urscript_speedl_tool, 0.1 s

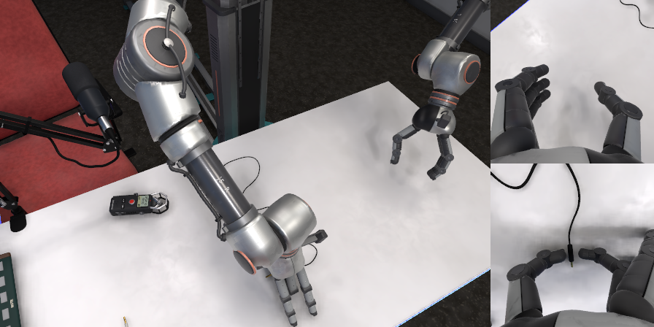R 71 757 286, 0 100 0, 45 0 -89, 17, tips 0 -18 129, 23 103 129, 0 17 130, -23 102 130. L 412 680 527, -29 76 -58, -89 0 45, 72, tips 0 45 145, 23 -44 147, 0 -44 147, -23 -44 147. Base. Camera 757, 0 79 62, 100 0 0

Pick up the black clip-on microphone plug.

speedl(in_tool([0.000, 0.000, 0.000, 0.00, 0.00, 0.00]), a=5) # right
rq_move(237) # right
set_thumb([0.000, 0.012, -0.001]) # right
set_index([0.000, 0.000, 0.000]) # right
set_middle([0.000, -0.018, 0.000]) # right
set_ring([0.000, 0.000, 0.000]) # right
speedl(in_tool([0.000, 0.000, 0.000, 0.00, 0.00, 0.00]), a=5) # left
rq_move(109) # left
set_thumb([0.000, 0.000, 0.000]) # left
set_index([0.000, 0.000, 0.000]) # left
set_middle([0.000, 0.000, 0.000]) # left
set_ring([0.000, 0.000, 0.000]) # left
set_base([0.000, 0.000, 0.00])
